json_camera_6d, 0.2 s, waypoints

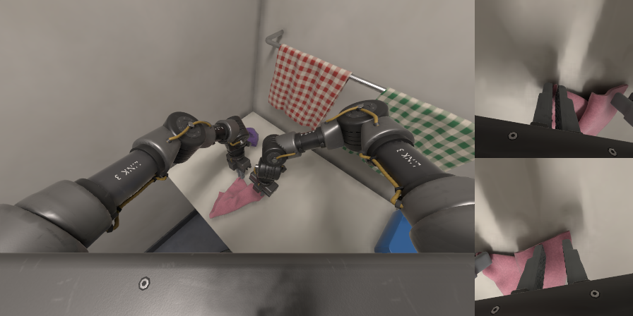R 99 145 774, -4 52 85, 69 63 -35, 24. L 19 83 831, 15 73 66, 67 42 -62, 6. Base. Head 0 56. Camera 758, 0 -56 -83
{"right": {"position": [0.099, 0.145, 0.774], "rotation": [0.719, -0.575, 0.391, 0.694, 0.628, -0.353], "gripper": 0.024}, "left": {"position": [0.019, 0.083, 0.831], "rotation": [0.729, -0.536, 0.426, 0.667, 0.418, -0.616], "gripper": 0.006}, "base": [0.000, 0.000, 0.000], "head": [0.001, 0.977]}

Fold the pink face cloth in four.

{"right": {"position": [0.099, 0.151, 0.780], "rotation": [0.720, -0.575, 0.390, 0.694, 0.613, -0.377], "gripper": 0.024}, "left": {"position": [0.015, 0.076, 0.827], "rotation": [0.727, -0.537, 0.429, 0.666, 0.396, -0.632], "gripper": 0.001}, "base": [0.000, 0.000, 0.000], "head": [0.000, 0.977]}
